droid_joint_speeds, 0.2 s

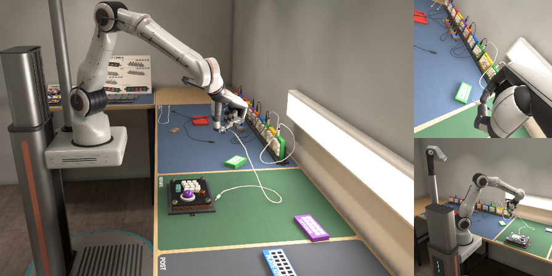R joints 34 20 99 26 72 -116, 591 -180 192, 0 7 -100, 77 64 4, 0, tips 24 54 155, 27 76 157, 9 63 93, -14 60 82, -31 58 75. Torso joints 498. Base. Camera 362 -1499 659, 11 93 -35, 99 -12 1

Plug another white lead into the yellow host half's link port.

[-0.30, -0.26, 0.38, -0.01, 0.01, 0.00, 1.00, 0.005, 0.005, -0.005, 0.005, -0.005, -0.005, 0.000, -0.001, -0.007, 0.000, 0.000, 0.000, 0.000, 0.000, 0.000, 0.000, 0.000, 0.000, 0.00]
